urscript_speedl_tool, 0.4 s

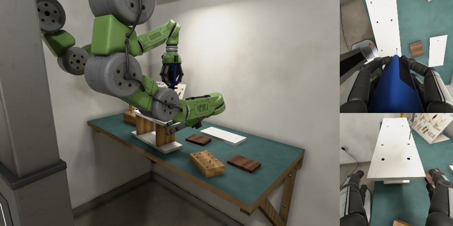R 50 357 993, -50 60 62, 78 0 63, 126, tips 19 -79 144, 18 79 144, -18 79 144, -18 -79 144. L 10 160 1106, 0 100 -2, 86 1 51, 17, tips 21 15 144, 18 -18 145, -18 -17 145, -18 17 145. Base. Camera 503, 0 28 96, 100 0 0

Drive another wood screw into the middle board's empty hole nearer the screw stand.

speedl(in_tool([0.000, 0.000, 0.006, 0.00, 0.00, 0.00]), a=5) # right
rq_move(0) # right
set_thumb([0.000, 0.015, 0.007]) # right
set_index([0.000, -0.011, 0.006]) # right
set_middle([0.000, -0.009, 0.006]) # right
set_ring([0.000, 0.020, 0.007]) # right
speedl(in_tool([0.000, 0.000, 0.000, 0.00, 0.00, 0.00]), a=5) # left
rq_move(250) # left
set_thumb([0.000, 0.000, 0.000]) # left
set_index([0.000, 0.000, 0.000]) # left
set_middle([0.000, 0.000, 0.000]) # left
set_ring([0.000, 0.000, 0.000]) # left
set_base([0.000, 0.000, 0.000])
